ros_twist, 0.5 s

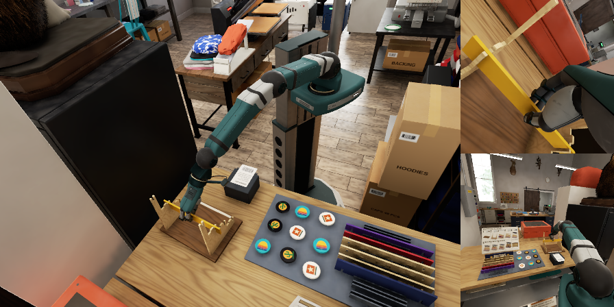R 199 -782 1005, -19 -13 -97, 43 -90 4, 11, tips 15 34 124, 24 61 126, 6 60 125. Base. Camera 831 -872 1845, -67 31 -68, 52 84 -13

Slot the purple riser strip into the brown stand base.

twist: {linear: {x: -0.001, y: 0.001, z: 0.054}, angular: {x: 0.00, y: 0.00, z: 0.00}}
gripper: {position: 0.011}
thumb: {thumb_x: 0.000, thumb_y: 0.000, thumb_z: 0.000}
index: {index_x: 0.000, index_y: 0.000, index_z: 0.000}
middle: {middle_x: 0.000, middle_y: 0.000, middle_z: 0.000}
cmd_vel: {linear: {x: 0.000, y: 0.000}, angular: {z: 0.000}}
